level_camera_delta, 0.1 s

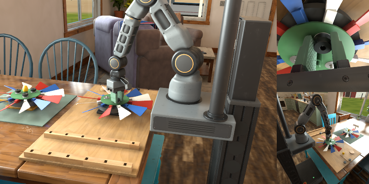R -85 499 1233, -1 100 1, -71 0 -70, 27. Base. Camera 1353, 1 35 94, 100 -4 0

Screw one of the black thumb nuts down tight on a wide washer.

R500500500499558500473 B500500500
